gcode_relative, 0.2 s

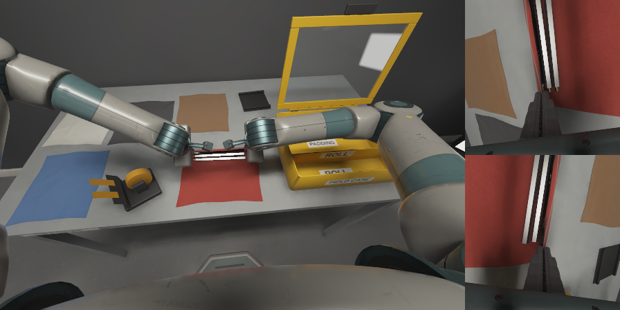R 556 -110 895, 50 0 -87, 87 -2 50, 2. L 560 113 894, 50 0 -87, -87 2 -50, 2. Base. Head -6 54. Camera 128 -7 1460, 58 -6 -82, -10 -100 0

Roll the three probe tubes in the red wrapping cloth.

T1 G91 G1 X-8.1 Y0.5 Z-2.7 A0.1 B-2.7 C0.0 S0.0
T2 G91 G1 X-8.2 Y-0.4 Z-2.3 A0.0 B-2.6 C0.0 S0.0
